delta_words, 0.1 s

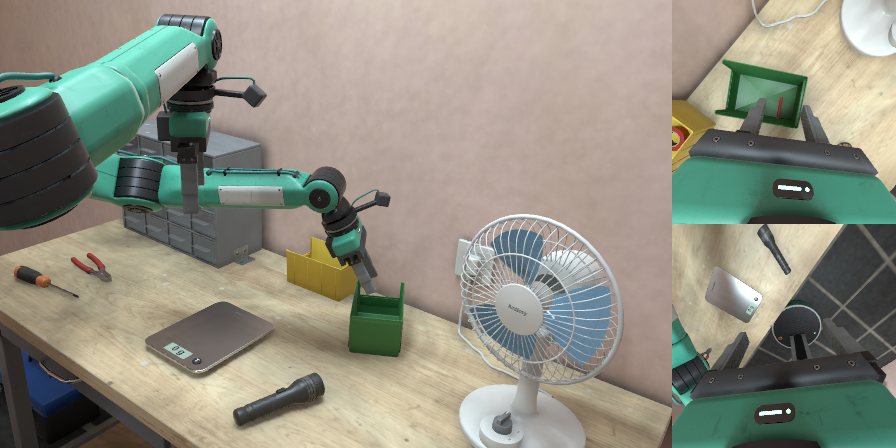R -195 304 845, 0 100 0, 13 0 -99, 110. L 92 561 1079, 46 89 -1, -10 4 -99, 52. Camera 713, 2 38 92, 100 -4 0

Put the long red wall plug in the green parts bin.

R right 0 tipaway 0 L left 22 up 31 near 3 tipaway 0 open 7
